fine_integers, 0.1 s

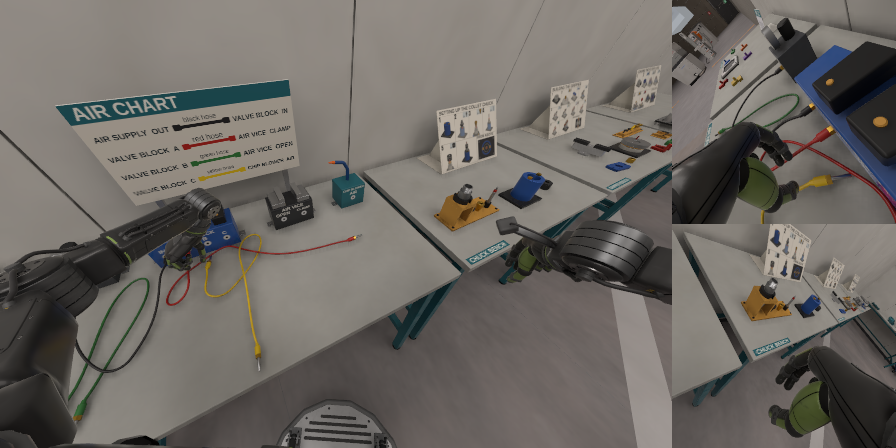R 407 -377 203, 1 0 -100, 86 -51 1, 28, tips 15 25 124, 24 68 125, 6 68 125, -10 40 66, -21 39 60. L 484 453 70, 1 -3 -100, 50 -86 3, 27, tips 15 -26 124, 23 -67 125, 6 -68 125, -10 -40 66, -21 -39 60. Base. Camera 104 4 629, 71 4 -70, 5 -100 0
40679,-37736,20292,27205,15568,78,2772,1510,2540,12404,2373,6815,12520,636,6810,12505,-950,4033,6599,-2150,3881,5969,48366,45335,7018,30034,8130,22,2673,1468,-2585,12422,2349,-6739,12537,634,-6777,12546,-952,-4048,6626,-2143,-3886,5987,0,0,0

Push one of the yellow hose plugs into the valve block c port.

40673,-37714,20295,27207,15572,66,2806,1498,2497,12405,2355,6833,12504,639,6803,12508,-951,4036,6526,-2143,3879,5955,50291,45206,5110,30566,5744,100,2719,1481,-2550,12419,2348,-6761,12537,632,-6806,12544,-952,-4049,6634,-2129,-3886,5995,7,2,0
